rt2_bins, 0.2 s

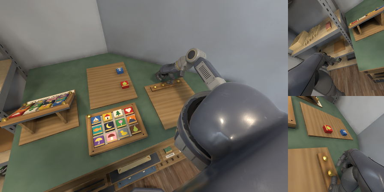R 438 -534 45, 7 2 -100, 94 33 7, 16, tips 17 25 107, 17 68 108, 6 43 74, -10 40 66, -22 39 59. L 373 340 204, 0 0 -100, -100 0 0, 96, tips 15 12 123, 21 -106 124, 4 -106 125, -13 -107 122, -28 -104 102. Base. Head -43 49. Camera 89 -54 591, 48 -45 -76, -68 -73 0

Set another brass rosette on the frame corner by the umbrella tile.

0 128 128 124 128 128 128 212 128 128 128 128 128 128 128 128 128 128 128 128 128 128 128 128 128 128 128 128 128 0 128 128 128 128 128 128 128 128 128 128 128 128 128 128 128 128 128 128 128 128
